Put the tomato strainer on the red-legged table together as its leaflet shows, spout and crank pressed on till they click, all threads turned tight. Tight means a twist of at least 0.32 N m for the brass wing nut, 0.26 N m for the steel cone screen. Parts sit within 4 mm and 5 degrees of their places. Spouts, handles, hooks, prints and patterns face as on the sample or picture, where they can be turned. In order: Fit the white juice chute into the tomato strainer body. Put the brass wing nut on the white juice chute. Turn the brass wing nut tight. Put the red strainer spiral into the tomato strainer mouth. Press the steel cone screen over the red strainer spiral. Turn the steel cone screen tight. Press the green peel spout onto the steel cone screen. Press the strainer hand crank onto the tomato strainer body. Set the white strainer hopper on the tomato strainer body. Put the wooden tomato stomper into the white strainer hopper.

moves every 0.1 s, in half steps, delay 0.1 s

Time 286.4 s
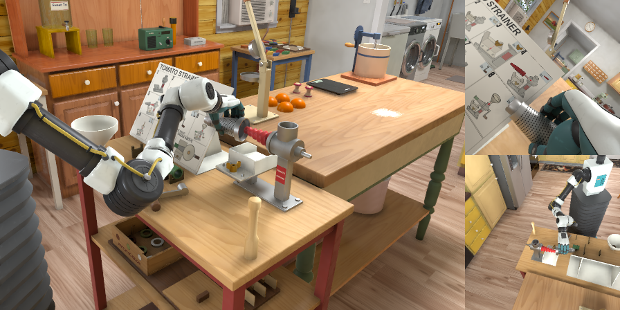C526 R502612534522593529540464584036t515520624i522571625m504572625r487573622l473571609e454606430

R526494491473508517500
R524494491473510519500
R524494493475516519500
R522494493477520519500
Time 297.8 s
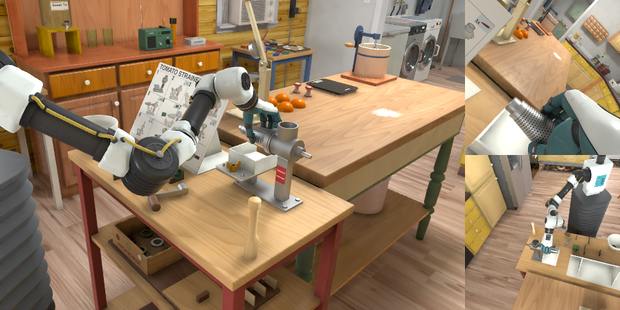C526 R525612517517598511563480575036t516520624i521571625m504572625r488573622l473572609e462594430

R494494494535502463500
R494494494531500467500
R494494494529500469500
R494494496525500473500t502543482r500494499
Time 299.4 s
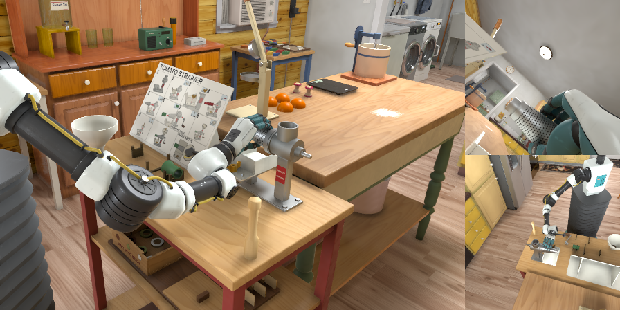C526 R525612517571531563515406530036t516520624i521571625m504572625r487573622l472572609e457600409

R494496496521500481500
R494494496510500490500
hold
hold
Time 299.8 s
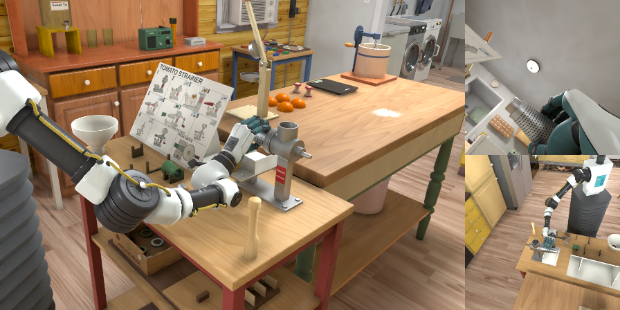C526 R525611517574515565503402520036t516520624i521571625m504572625r487573622l472572609e454605414

R496494496t500526493i500487497m501493498r500496499l500498500
Rt500502500i500499500m500499500r500499500l500499500
R496496498t500498500i500502500m500502500r500502500l500502500
R496496498t500497500i500504500m500504500r500504500l500504500
Rt500492499i500509500m500509500r500508500l499509500
Rt500489499i500512500m500512500r500511500l500510500
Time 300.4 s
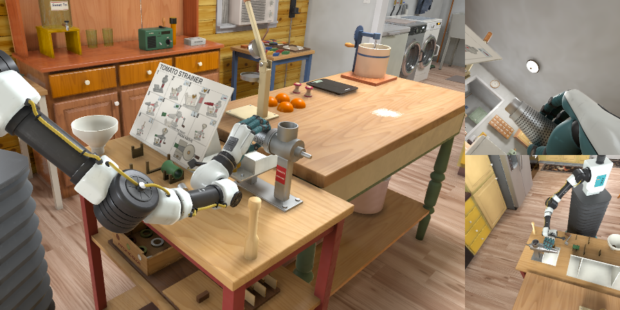C526 R525611517574515565503402519042t516517624i521574625m504574625r487575622l472574610e454605415

Rt499493500i500508500m500507500r500507500
R498496500498500502500t499498501i500503500m500502500l501505500
R500494500492500508500t500502501
R500492500483500517500t500502500r500499500
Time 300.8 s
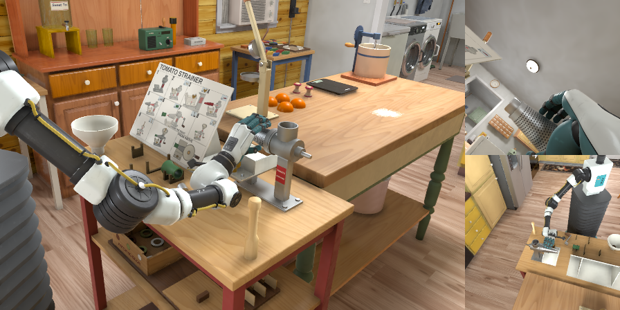C526 R525611517574516565504402519061t515508624i521584626m504584625r487585622l473584610e454605414

R498492500475502527500
R498492500471502531500
R498492502471500531500
R498492502477500525500
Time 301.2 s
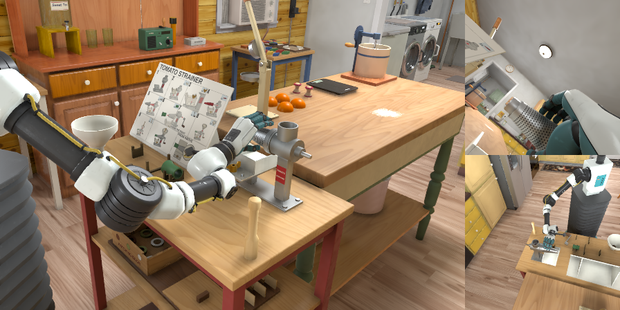C526 R525611517570539560521409535058t515510624i521584626m504583625r487584622l473586610e457599408

R498492502481500521500
R498494502481500521500
R500492502481500519500
R500492500481502519500
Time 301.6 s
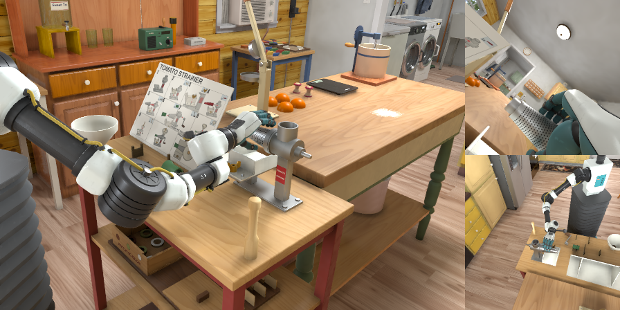C526 R525612517560560553536421549058t515510624i521584626m504583625r487584622l473586610e459595406

R500494500481502519500
R500496502481500519500
R500494502481500519500
R500494502479502521500
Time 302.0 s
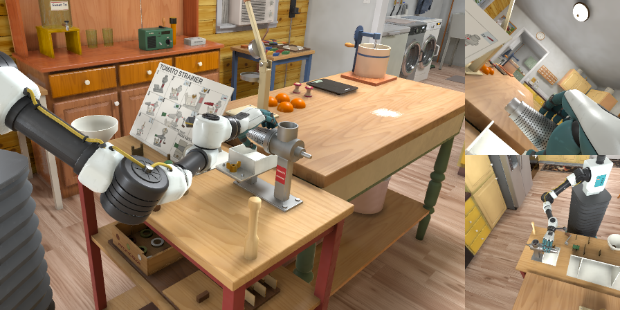C526 R525612517550574544547434559058t515510624i521584626m504583625r487584622l473586610e460593407

R502496502475502525500
R500496502473500527500
R500496502471500531500
R502496502467500537500
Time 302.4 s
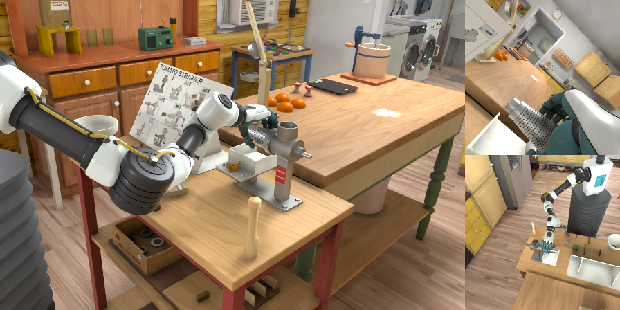C526 R525612517536588529557454568058t515510624i521584626m504583625r487584622l473586610e463591412

R502496504462500541500
R500496506460500541500
R500496506463500539500
R500496504467498535500
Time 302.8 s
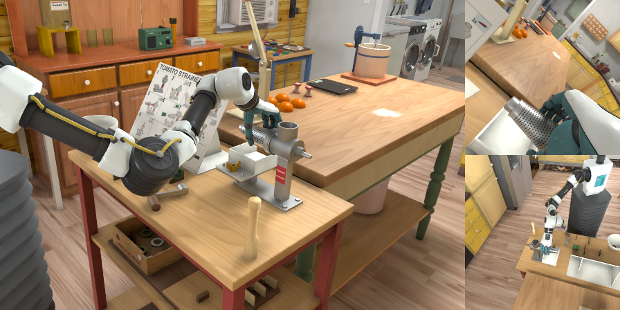C526 R525612516509599505565491575058t515510624i521584626m504583625r487584622l473586610e462594434

R500496502469500533500
R500496500471500531500
R500494500475500525500
R498494500481500515500t500505500i500495500m500495500r500495500l500497500
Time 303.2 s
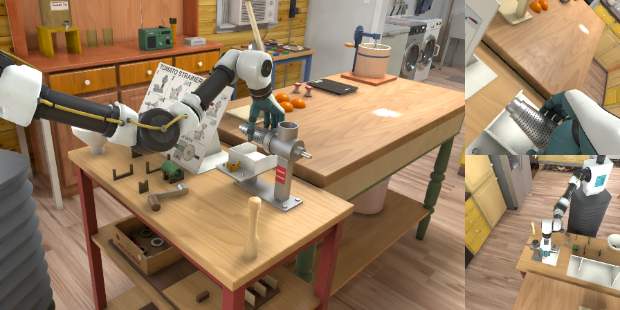C526 R525612517483597482563525574058t515510624i521584626m504583625r487584622l473586610e459585460

R494496498492500506500
Rt500505500i500495500m500495500r500495500l499497499
R498496494t500504500i500495500m500495500r500495500l499497499
Rt500504500i500495500m500495500r500494500l500496500
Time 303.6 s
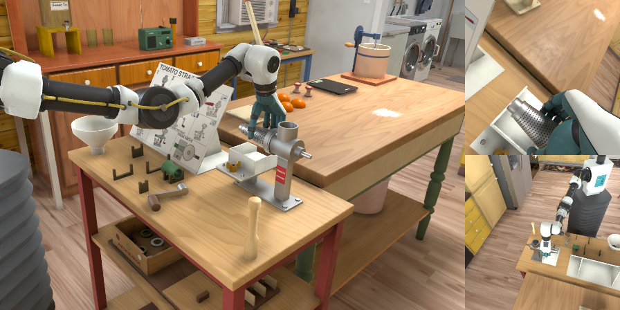C526 R524612517476594474560535572049t515514624i521579626m504578625r487579622l473582610e458577468

Rt500504500i500494500m500495500r500494500l500494500
Rt500504500i500494500m500498500r500499500l500494500
Rt500504500i500497500m500500499l500495500
Rt501515497i499492498m500496498r500497499l500494500
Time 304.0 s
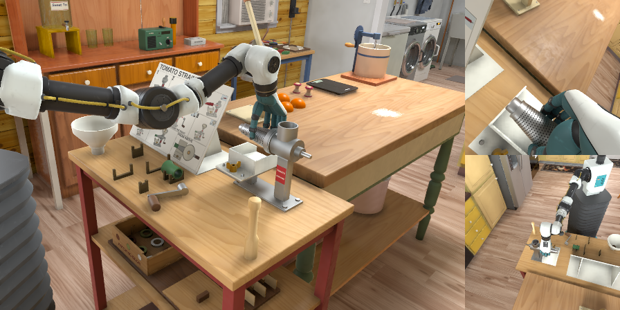C526 R525612517476594474560535572041t515518624i521573626m504574626r487575622l473576609e458577469

Rt502531491i499484495m500491497r501494499
Rt504543483i499476492m500486496r501492498l500497500
hold
R496494496504502494500t504542483i499476493m501486497l501497500
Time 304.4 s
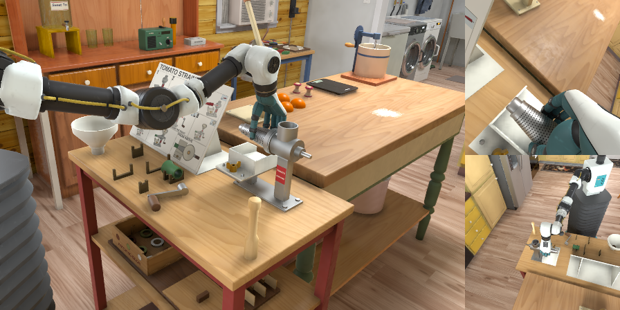C526 R525612517476594474560535572036t516521624i521572625m504573625r488574622l472573609e458577468

R496492496513502486500
R496492494521502479500
R496492492527502471500l500497500
R494492492529502467500
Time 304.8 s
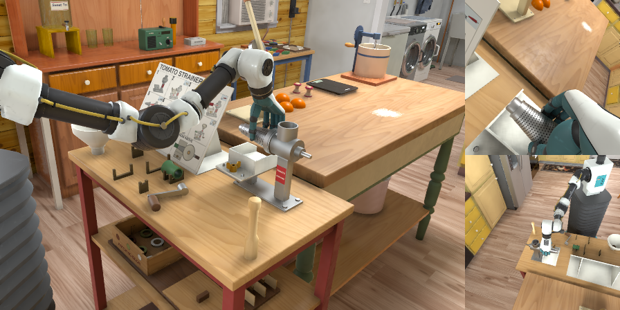C526 R525612517487598484563520575036t516521624i520571625m504572625r488574622l473573609e459586460

R494494492531502465500
R494494492533502463500
R494494492537502461500
R494494492538502459500
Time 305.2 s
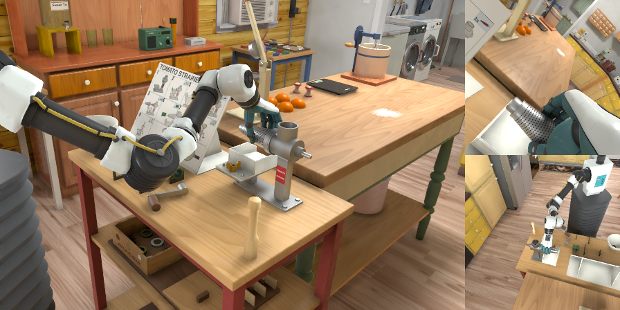C526 R525612517513599507564486576036t516521624i520571625m504572626r488574622l472573609e462594434

R494494492537502461500
R494494494533500465500
R494494494529500469500t502542482i500476492
R494494494529502471500
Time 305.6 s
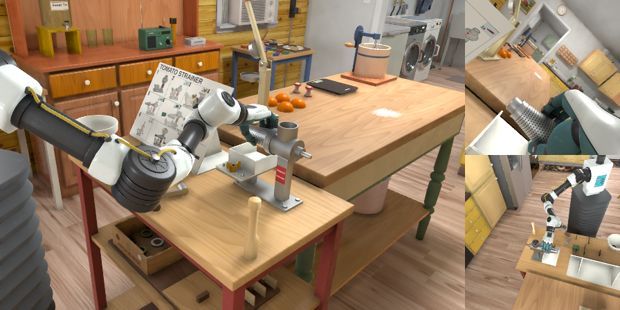C526 R525612517538587531555452568036t516521624i520572626m504572626r488574622l472573609e463591412

R494494496525502475500
R494494496521500477500
R494494496521500479500
R494494496521502479500
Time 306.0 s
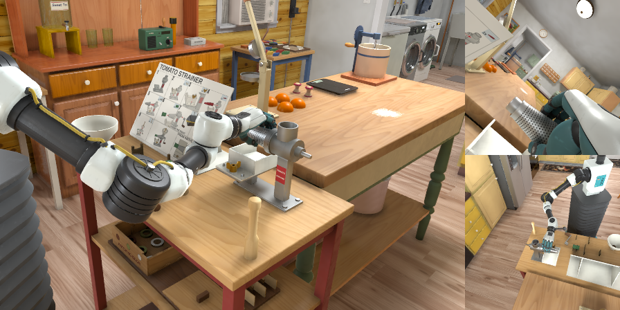C526 R525612517552573544545433559036t516521624i521572626m504572626r488574622l472573609e460593407

R494494496521502479500
R494494496521502477500
R494494496523500477500
R494494496523500475500
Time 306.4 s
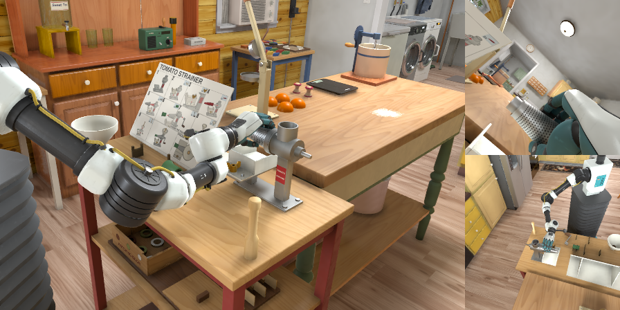C526 R526613517561559553535420549035t516522624i521572626m504573626r488575622l472575609e459594406

R492492494523502475500t502540484m500486494r500492498l502496500
R492490492525502475500
R490488492523502479500t501537485r500491498
R488486490513500486500m500487495l501496500
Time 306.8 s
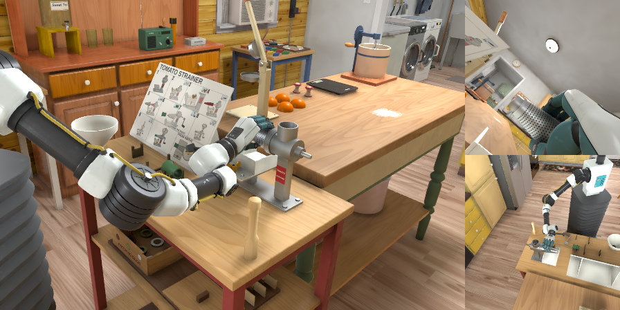C526 R526613518568541561522410537030t517525623i521570625m504571625r487574622l473576610e458598408

Rt503538484m500488496r501493498l500499500
hold
R486486489506504494500
hold
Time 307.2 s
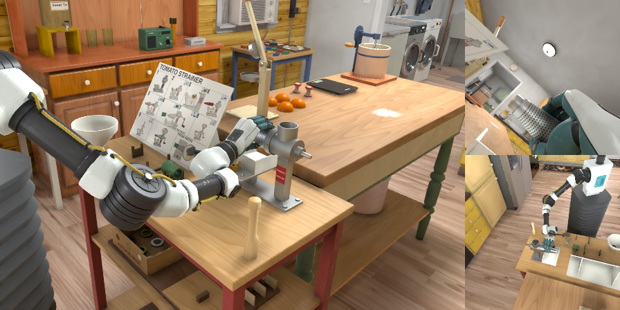C526 R526613518569539562520408535030t517525623i521569625m504571626r488573622l472576610e457599409

hold
R490490492t501522494i500487497m500493498r500496499l500499500
R492494496t500502500i500499500m500499500r500499500l500499500
Rt500498500i500502500m500502500r500502500l500502500
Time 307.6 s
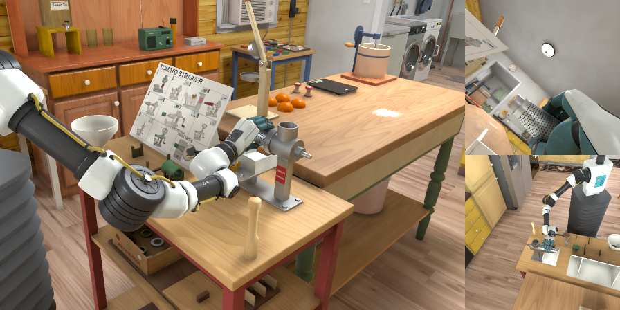C526 R527613518569537562519408534030t517525623i521570625m504571626r487574622l472577610e457599409

R494494496t500496500i500504500m500504500r500504500l500504500
Rt500491500i500508500m500509499r500507499l500509500
Rt499486501i500513500m500513499r500511499l501508500
Rt498488500i500510499m500509499r500506499
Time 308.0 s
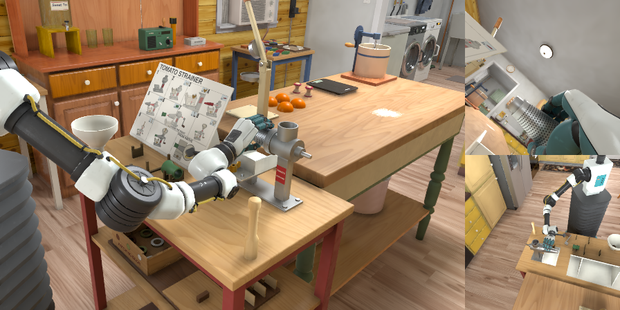C526 R526612518570536562518407533045t517518624i521577626m504578626r487580622l472584610e456601410

Rt498495501i500504500m500503500l501500500
Rt499500500r500499500l500499500
hold
hold
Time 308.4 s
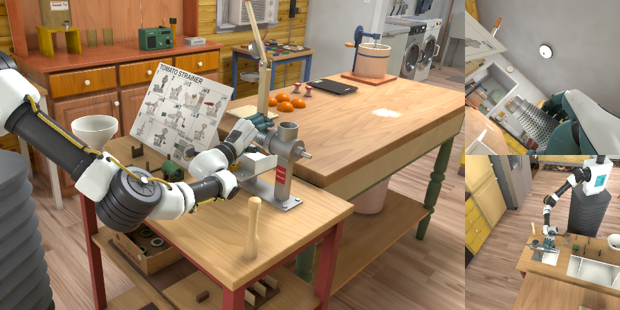C526 R526613518570535562518407532059t515510624i521584626m504584625r487584622l473586610e456601410

R496496498
R492494496
R486490489
R479484481
R471480475
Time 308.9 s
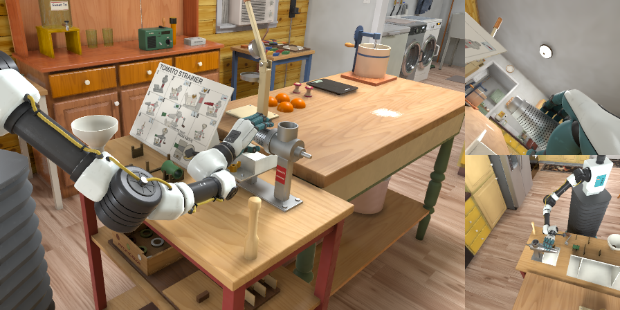C526 R525612517570535562518407532058t515510624i521584626m504584625r487584622l473586610e456600409

R465478471
R463478471
R465480473
R467482475
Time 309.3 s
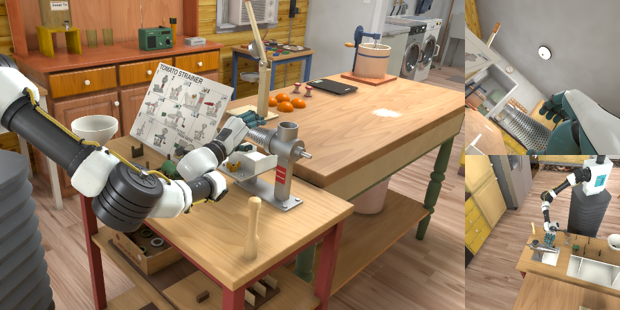C526 R519609511570535562518407532058t515510624i521584626m504584625r487584622l473586610e459593401

R477486483
R484490491
R492494498
hold
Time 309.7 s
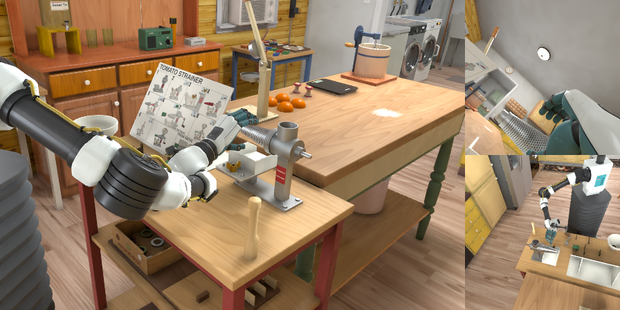C526 R514606507570535562518407532058t515510624i521584626m504584625r487584622l473586610e461584397

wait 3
Rt500499500i500501500
Rt500495501i500506501m501503500r500493499l500498500
Rt500487501i501514501m501511501r501473489l502482499
Rt500482499i502516499m502518500r502458465l505463486
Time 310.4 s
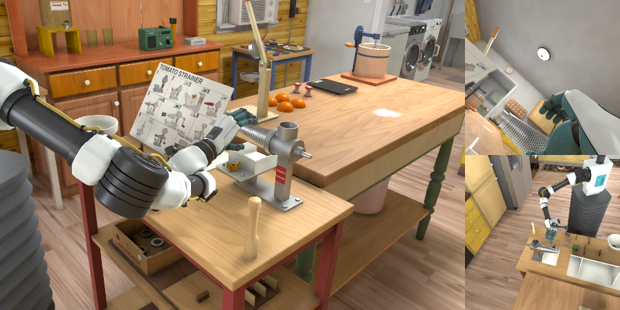C526 R513606507570535562518407532065t515507625i521588626m504585626r487579621l473584610e462584397

Rt500484498i502515498m502518500r502466451l506456461
Rt500490498m502512499r501486461l503474454
Rr501498480l501492470
Rl500501487
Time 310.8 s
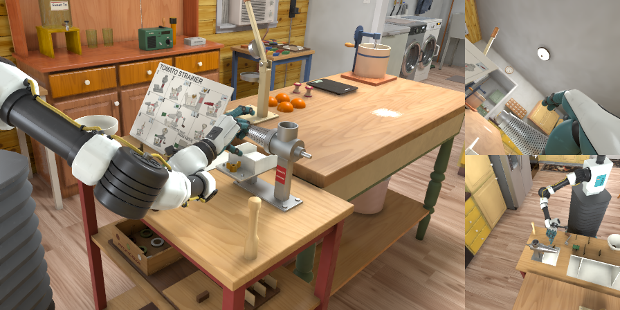C526 R513606507570535562518407532096t515489623i523605624m506605626r490540571l478538567e462584397

hold
R496498500t500510502i500492502m500494500r500500498l501501497
R486498499498502504500t500516502i500483502m500488500
R474498501496504508500t500515501i500485501m500488500
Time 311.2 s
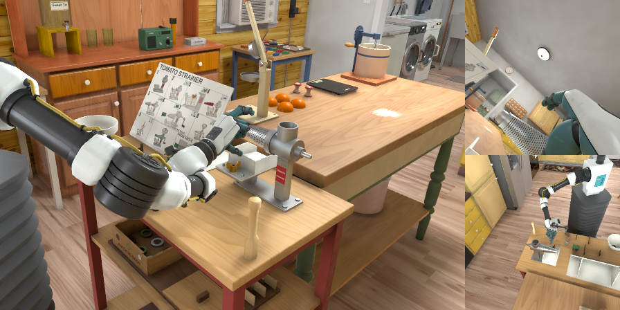C526 R513606507570536561519407532093t515493624i523601625m507603625r490540567l479539560e461584397

R454500502493508516500t500510500i500490500m500488500
R434506502491510524500t500508499i500490499m500488500
R424510503489512528500t500509500i500491500m500488500
R426512505487512530500t500505500i500496500m500495500
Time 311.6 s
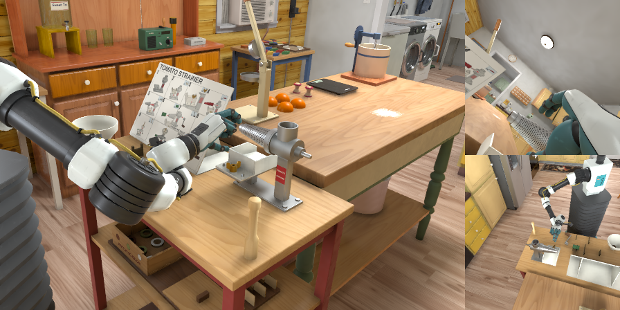C526 R502608506568548555533413536062t515508624i523584625m507586625r490540566l479539560e460585394

R432514509485508527500t500504500i500497500m500495500
R439516514485504525500m500498500
R449520518483502525500t501513498i500492499m500493498r500501498l500500498
R455524522481500523500t500505500i500497500m500497500r500501500l500500499
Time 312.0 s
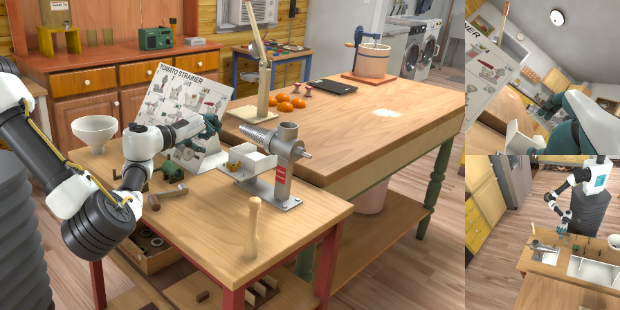C526 R488613508559567545552426542051t515514624i523579625m507580625r490540566l479539560e447605395

R459526524479496523500t500498500i500501500m500500501
R461526527479496523500m500502501r500500501l500500501
R461526525479496523500
R461528525479496523500
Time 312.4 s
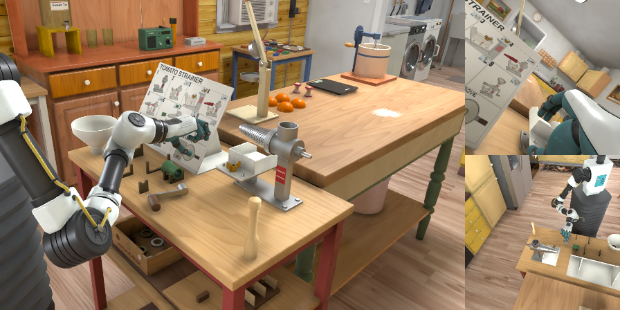C526 R479619512545582535563443552049t515515624i523578625m507579626r490541566l479539559e432621407

R461528525481496521500
R461526525481496523500
R461526525481496523500
R461526525481496523500
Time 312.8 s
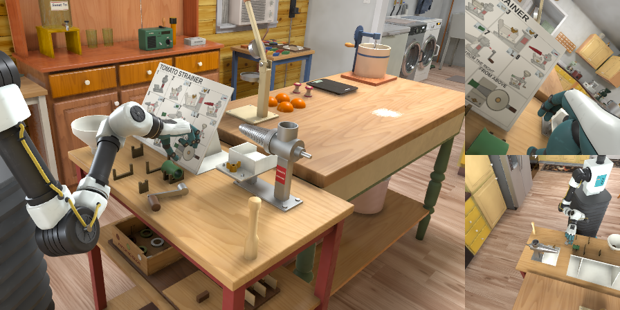C526 R471626517529593524570463561050t515514624i523579625m507579625r490541566l479539560e421629421

R463528523481496523500
R467524521481496519500
R473516515487498516500
R482508509492498510500
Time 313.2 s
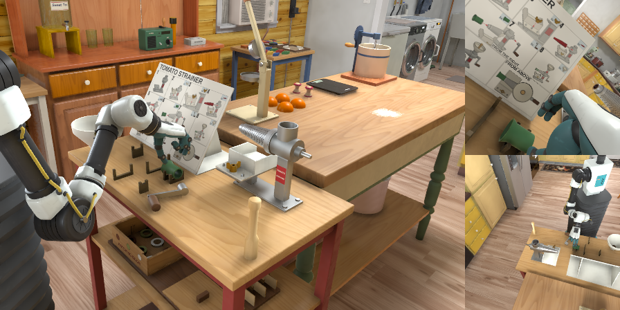C526 R463632521513598512572482567050t515514624i523579625m507579625r490541566l479539560e415631435

R490502504
hold
hold
R500512502500502500500
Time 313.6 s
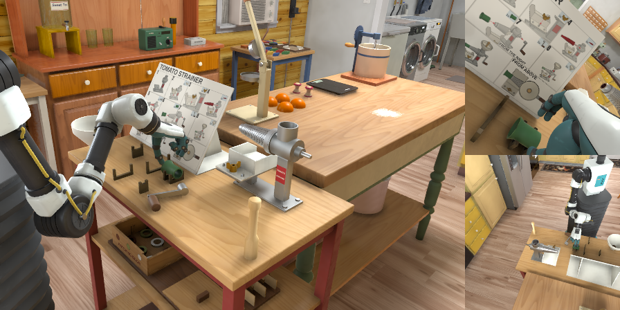C526 R461633522510599509572486568050t515514624i523579625m507579625r490541566l479539560e413631438

R502528504
R502536504502502500500
R502532502
R502530502
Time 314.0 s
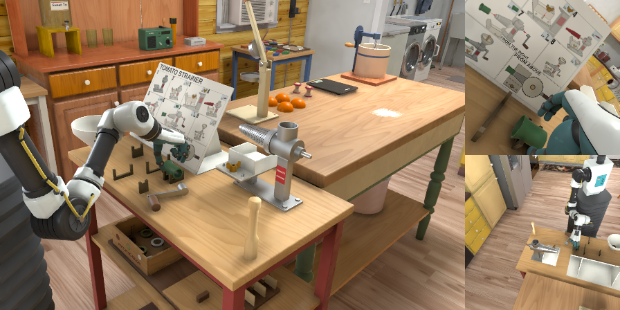C526 R462640523510599510573486567050t515514624i523579625m507579625r490541566l479539560e412632437

R502526502t500506500i500495500m500495500
R500518502
R500510500m500495500
R498504500t500504500i500501500m499500500
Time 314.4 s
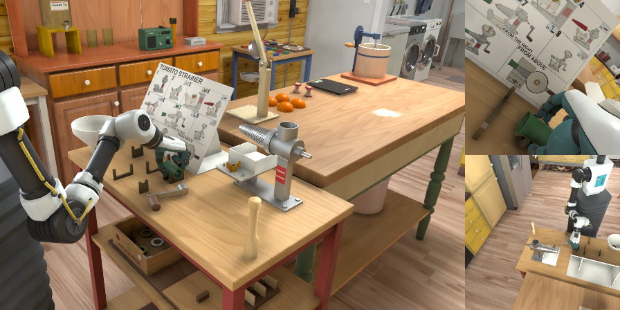C526 R463645523510599510573485567041t515519624i523575625m507575625r490541566l479539560e411632435

Rt500504500m500501500
hold
Rt500504500
Rt500509499i500495500m499494499r500500499l500500499
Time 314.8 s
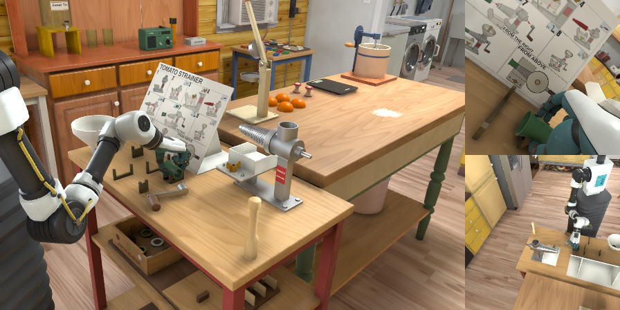C526 R463645523510599510573485567040t515522624i523577625m507577625r490541566l479539560e411632434

Rt502523493i499487498m499486496r500500497l500500497
Rt504537485i498479495m499479493l501500497
Rt504540482i498477494m499478492r500500497
R500496500t505541481i499476493m499481493r500500497l501501498
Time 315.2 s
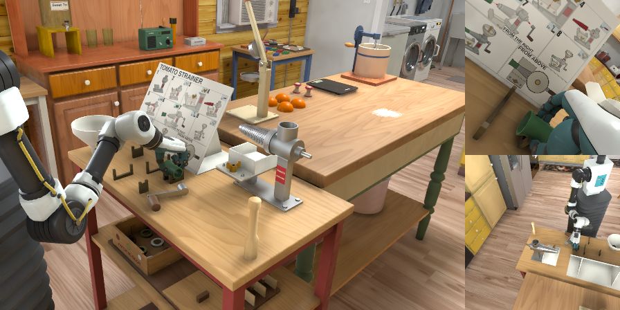C526 R462645523510599510573485567029t515526624i522572624m507569623r490540563l479539557e411632434

R500492500m499483494l501500498
R500478502r500500497l500500498
R500462502i499478494m498482494r500500497l500500498
R500450502m498481493l500500498
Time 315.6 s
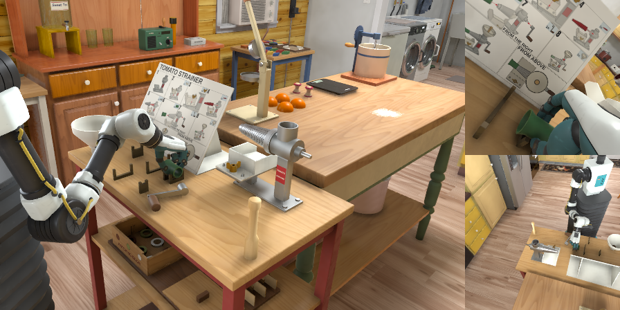C526 R462643523510599509573487567029t515527623i523572625m508571624r490540560l479540554e411632435

R498454500i498480494m498480492r500501497l500501498
R496468500
R498478500
Rt505538482r499501499l500501499
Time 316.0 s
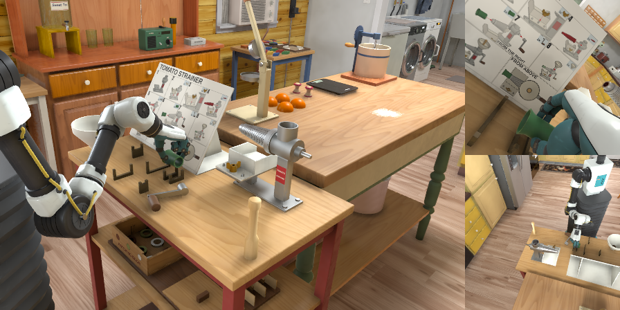C526 R463635523510599510573486567028t515528623i523571625m507571625r490541557l479541552e413631438

R498494500
hold
Rr500502499
R498496502
R506490502502500496500
R518482503506500492500
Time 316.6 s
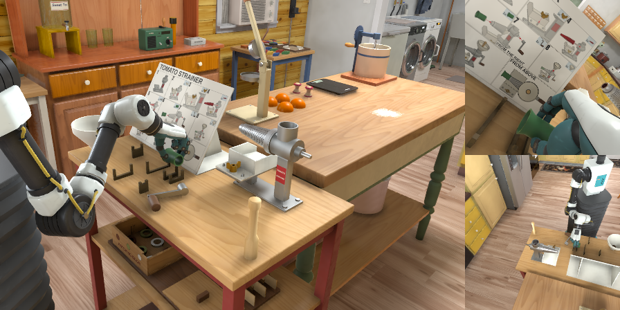C526 R463634523510599510573485567028t515528623i523571625m507571625r490543556l478541551e414631439

R536468505515500487500
R550456508521500483500
R560448510523498479500
R566444512525498477500
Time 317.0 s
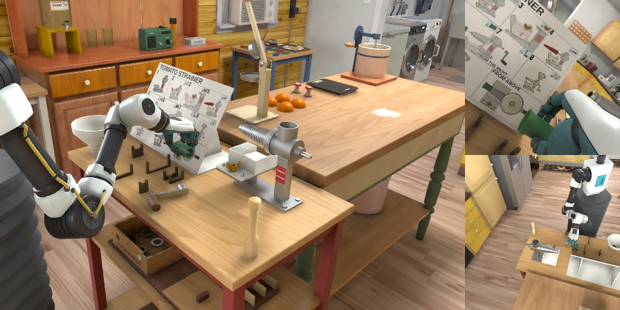C526 R472627525520596521571471564028t515528623i523571625m507571625r490543556l478541551e420629435

R568444513527498477500
R568446513527498475500
R566446512527500475500
R564448512525500477500
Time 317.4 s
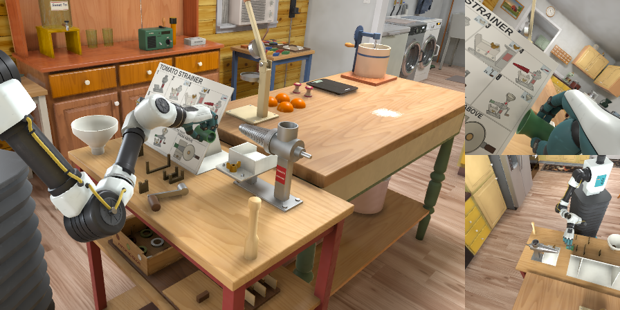C526 R488616529536585539562447558028t515528623i523571625m507571625r490543556l478541551e434623427

R560456512523498479500
R552468512519498483500
R540484512512500488500
R532496513508500492500
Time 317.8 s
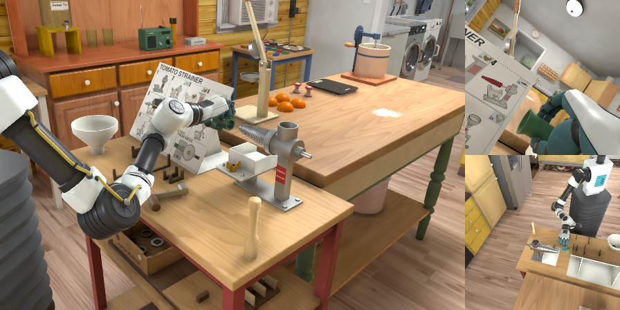C526 R501608532546573551554432549028t515528623i523571625m507571625r490543556l478541551e443617423

R522508513
R516514511
R510510506
R506506502
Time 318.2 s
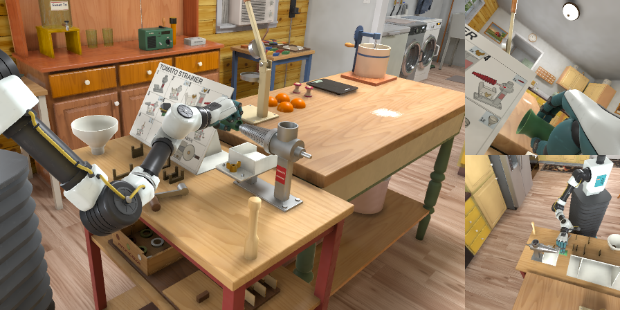C526 R506610534547571553552429548028t515528623i523571625m507571625r490543556l478541551e443617425

hold
hold
hold
R498496498
R500496496500502500500
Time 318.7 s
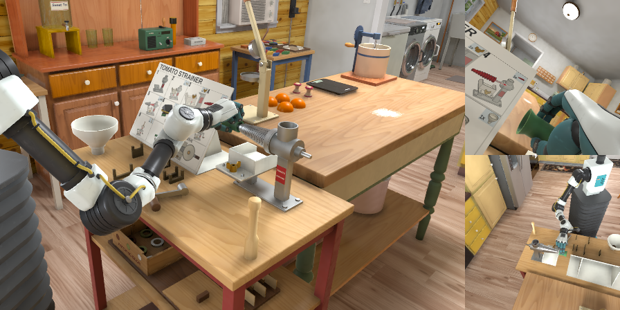C526 R507611535547570553552429547028t515528623i523571625m507571625r490543556l478541551e443617426

R504494490
R507494486
R509496486
R511496486500502498500
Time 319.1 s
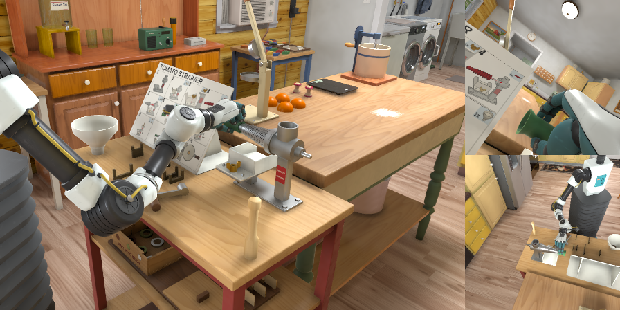C526 R508611532548571552553429547028t515528623i523571625m507571625r490543556l478541551e444615424

R511496486
R509496486500500500500
R509496486
R511496484
